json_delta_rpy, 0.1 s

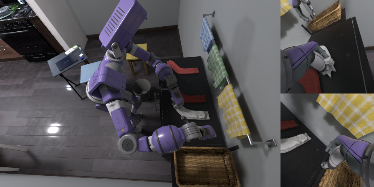R 568 -391 934, 1 0 -100, 97 24 1, 42, tips 15 18 124, 21 75 125, 4 75 125, -13 76 121. L 456 -146 817, 0 -1 -100, -52 86 -1, 9, tips 15 -33 125, 21 -58 125, 4 -57 125, -13 -52 121. Base. Camera 338 -596 1750, -14 52 -84, 99 3 -15

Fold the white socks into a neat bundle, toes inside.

{"right": {"grip": 0.43}, "left": {"position": {"x": -0.4, "y": -1.1, "z": 0.0}, "grip": 0.00, "thumb": {"thumb_x": 0.0, "thumb_y": -2.2, "thumb_z": 0.1}, "index": {"index_x": 0.0, "index_y": 1.4, "index_z": 0.1}, "middle": {"middle_x": 0.0, "middle_y": 1.1, "middle_z": -0.1}, "ring": {"ring_x": 0.0, "ring_y": 0.9, "ring_z": -0.5}}}
